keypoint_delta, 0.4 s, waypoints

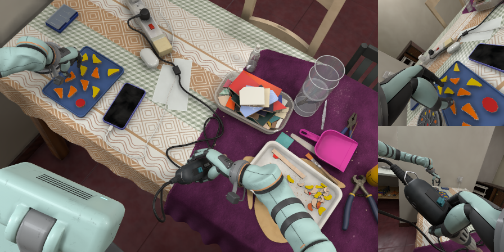R 77 994 361, -65 75 -9, -40 -24 88, 28, tips 10 14 105, 17 56 107, 2 53 106. L -272 1055 687, 0 100 0, -56 0 -83, 18, tips 13 -18 104, 13 -61 105, 5 -37 62. Base. Camera 1155, 6 90 44, 100 -7 0

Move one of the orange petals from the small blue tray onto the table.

R500499500495496513506503487t503514498i500490498m501495498 L499504498502499506500499495t500496500i501506499m500499500 B500500500
